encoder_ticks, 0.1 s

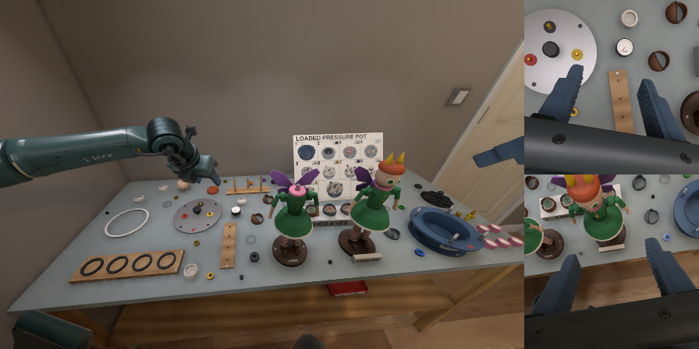R joints 136 73 -98 114 -77 83 24, 438 -296 1162, 56 21 -80, 35 -94 0, 65. L joints 108 65 -102 115 -106 70 53, 509 282 980, 51 -2 -86, -2 -100 1, 56. Torso joints 337. Base. Camera 116 21 1286, 82 19 -54, 22 -97 0
3592,2882,930,3348,1169,2992,2318,65,3273,2786,885,3360,847,2845,2652,56,337,0,0,2048

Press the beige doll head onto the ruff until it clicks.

3592,2882,930,3348,1169,2993,2318,65,3274,2787,885,3362,847,2845,2653,56,337,12,23,1982
